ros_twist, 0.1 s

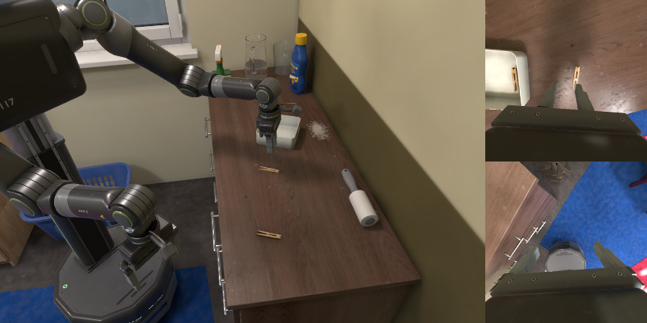R 591 -54 118, 0 0 -100, 0 -100 0, 110. L 542 496 94, 7 3 -100, 35 -94 0, 36. Camera 1019 -239 785, -48 58 -66, 79 61 -4

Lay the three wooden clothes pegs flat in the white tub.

right_twist: {linear: {x: 0.000, y: 0.000, z: 0.000}, angular: {x: 0.00, y: 0.00, z: 0.00}}
right_gripper: {position: 0.110}
left_twist: {linear: {x: 0.044, y: -0.080, z: -0.088}, angular: {x: 0.00, y: 0.00, z: 0.00}}
left_gripper: {position: 0.036}
